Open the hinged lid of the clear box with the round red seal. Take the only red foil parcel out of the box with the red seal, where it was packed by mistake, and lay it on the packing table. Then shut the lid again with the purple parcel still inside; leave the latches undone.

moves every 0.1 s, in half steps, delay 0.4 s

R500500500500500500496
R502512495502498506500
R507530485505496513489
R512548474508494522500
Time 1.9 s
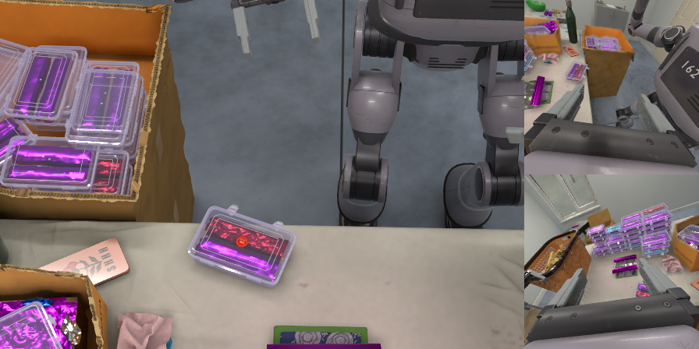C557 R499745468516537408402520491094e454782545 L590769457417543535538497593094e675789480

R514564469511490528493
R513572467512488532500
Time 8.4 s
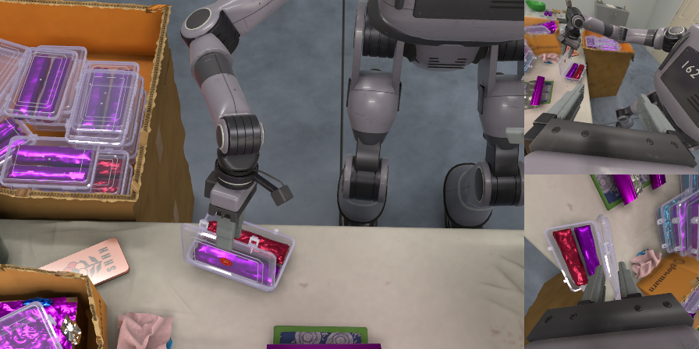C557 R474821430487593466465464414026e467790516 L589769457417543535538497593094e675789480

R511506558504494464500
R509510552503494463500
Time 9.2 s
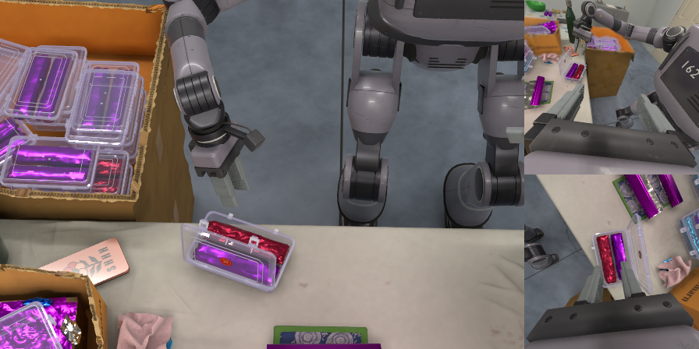C557 R478819448531590469460483410033e458788535 L590769457417543535538497593094e675789480

R493554494501494470500
R499564485501496474500
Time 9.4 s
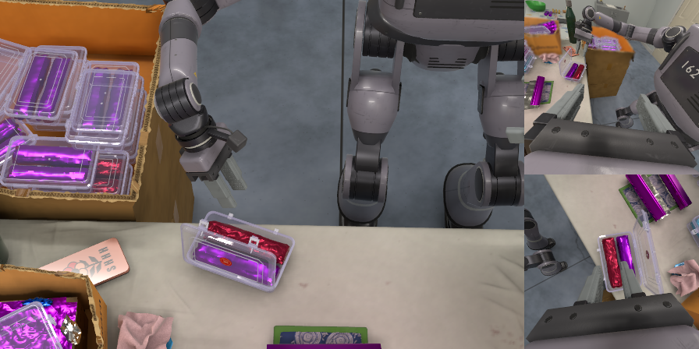C557 R476824450544585470460489409033e458790537 L590769457417543535538497593094e675789480

R503558480501498485500
R507542480
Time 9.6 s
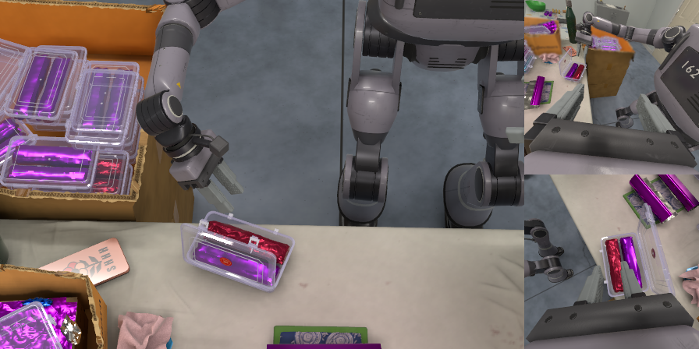C557 R475829450555578472461495408033e459793536 L590769457417543535538497593094e675789480

R507522489502500499500
R500508496
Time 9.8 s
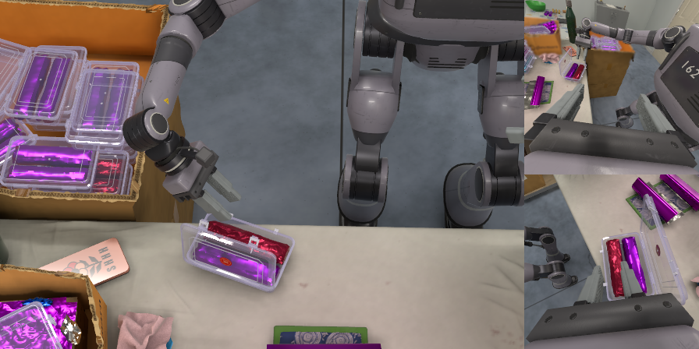C557 R475834449562573473462498408033e461795534 L590769457417543535538497593094e675789480

R499502498500500500500
R500500500
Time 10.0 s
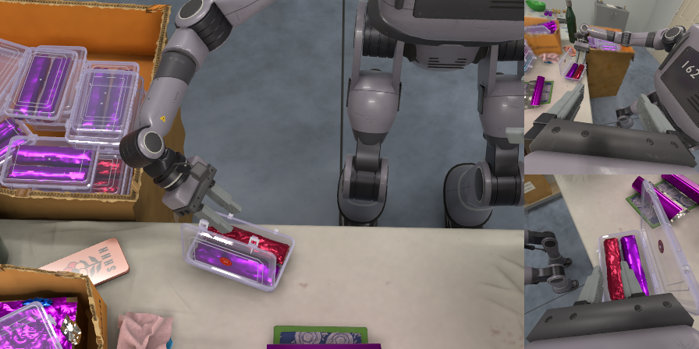C557 R475841447566570473462500407033e465799529 L589769457417543535538497593094e675789480

R502502499
R511512496506500500500
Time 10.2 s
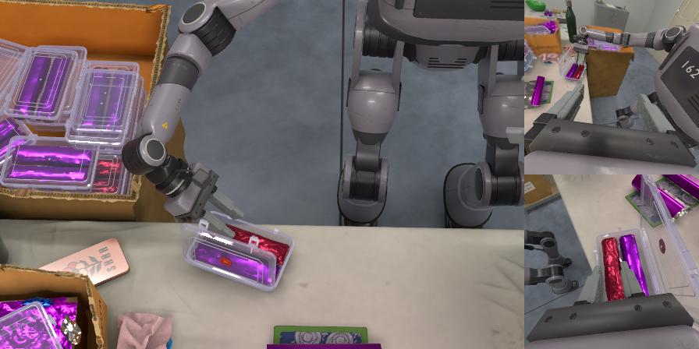C557 R476842446566570474462500407033e465799528 L590769457417543535538497593094e675789480

R522524490512502498500
R524526489509502496500
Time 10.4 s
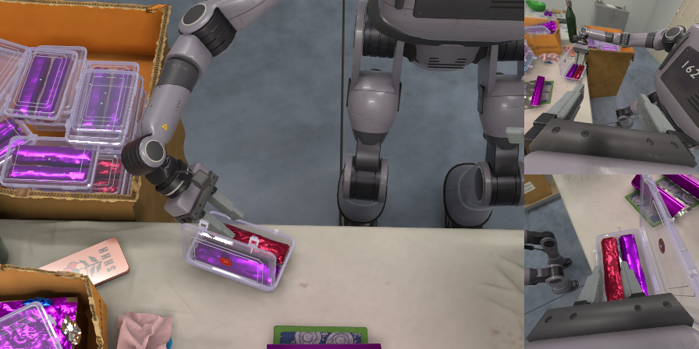C557 R476842446566570473463500407033e465800528 L590769457417543535538497593094e675789480

R519524493507500497500
R513520495506500498500
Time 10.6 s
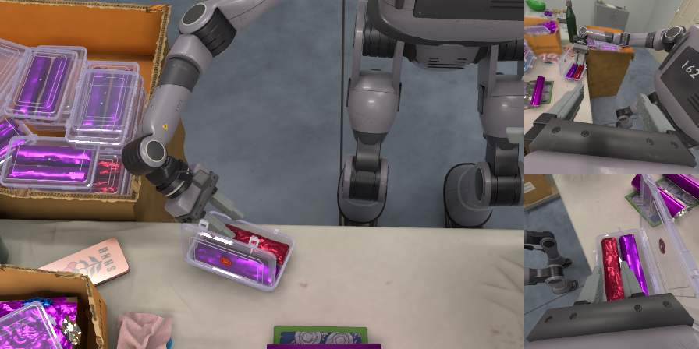C557 R477843446566571475463502407033e466800526 L590769457417543535538497593094e675789480

R509518496504500499512
R506512498
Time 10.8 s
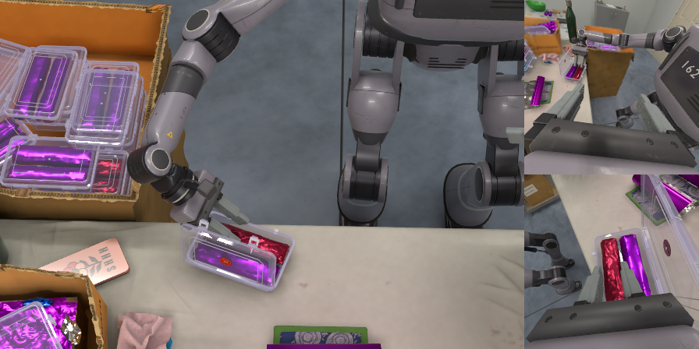C557 R479846444567571477462506408033e468801524 L590769457417543535538497593094e675789480

hold
hold
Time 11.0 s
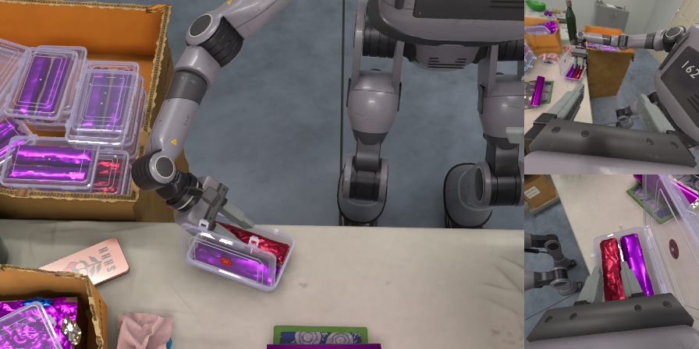C557 R481848444568570479462509408033e469802522 L590769457417543535538497593094e675789480

hold
hold
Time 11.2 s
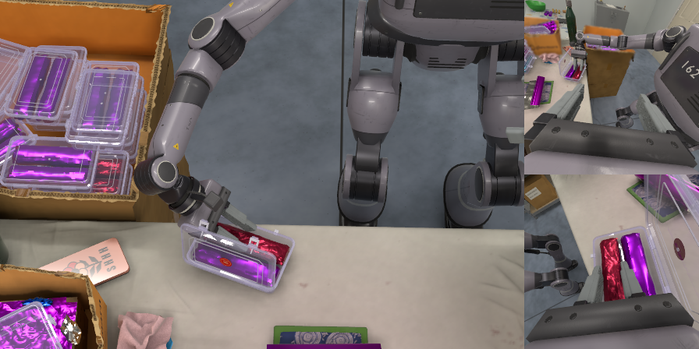C557 R481849443568570479462510408034e470802521 L590769457417543535538497593094e675789480

R501504502502500499494
hold
